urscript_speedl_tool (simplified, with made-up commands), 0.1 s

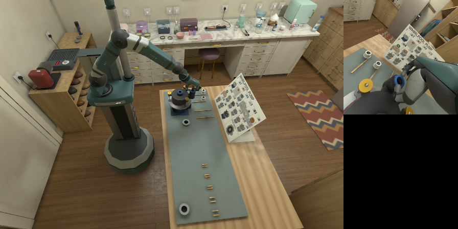R 145 843 885, 0 100 0, 100 0 -2, 17, tips 17 24 107, 17 68 108, 6 44 63. Base. Camera 1921, 0 78 63, 100 0 0

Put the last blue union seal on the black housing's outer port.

speedl(in_tool([0.000, 0.005, 0.025, 0.00, 0.00, 0.00]), a=5)
rq_move(250)
set_thumb([0.000, 0.000, 0.000])
set_index([0.000, 0.000, 0.000])
set_middle([0.000, 0.000, 0.000])
set_base([0.000, 0.000, 0.00])
